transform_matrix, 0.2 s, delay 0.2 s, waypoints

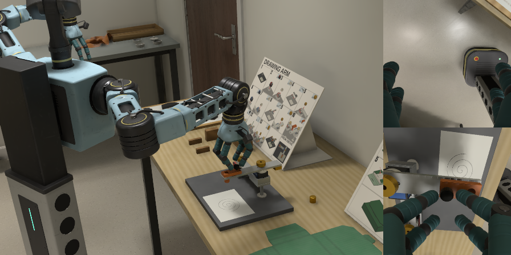R 217 -509 144, 4 8 -100, -91 41 0, 20, tips 18 -18 131, 19 18 131, -19 18 131, -19 -18 131. L 406 426 290, 0 0 -100, 0 -100 0, 112, tips 19 66 131, 19 -66 131, -19 -66 131, -19 66 131. Base. Camera -816 -1293 830, 68 61 -40, 64 -76 -8
right matrix: -0.404 -0.914 0.036 0.217 -0.910 0.406 0.082 -0.509 -0.090 0.000 -0.996 0.144; gripper: 0.020; thumb: 0.018 -0.018 0.131; index: 0.019 0.018 0.131; middle: -0.019 0.018 0.131; ring: -0.019 -0.018 0.131
left matrix: 1.000 0.002 -0.002 0.406 0.002 -1.000 -0.001 0.426 -0.002 0.001 -1.000 0.290; gripper: 0.112; thumb: 0.019 0.066 0.131; index: 0.019 -0.066 0.131; middle: -0.019 -0.066 0.131; ring: -0.019 0.066 0.131
base: 0.000 0.000 0.000

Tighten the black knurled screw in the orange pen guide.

right matrix: -0.392 -0.919 0.034 0.217 -0.916 0.394 0.082 -0.509 -0.088 0.001 -0.996 0.145; gripper: 0.014; thumb: 0.019 -0.014 0.132; index: 0.019 0.013 0.131; middle: -0.019 0.013 0.131; ring: -0.019 -0.013 0.131
left matrix: 1.000 0.002 -0.001 0.406 0.002 -1.000 -0.001 0.427 -0.001 0.001 -1.000 0.290
